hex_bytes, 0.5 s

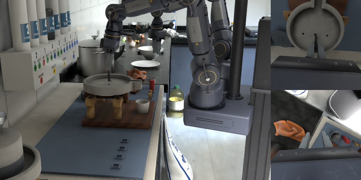R 117 377 1910, 1 100 1, 41 0 -91, 36. L -113 339 1393, -17 99 2, -12 0 -99, 9. Base. Camera 565, 0 30 95, 100 0 0

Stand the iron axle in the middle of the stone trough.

800800800800800800AD07F37DA87B80D7EB7FCFFF800800800
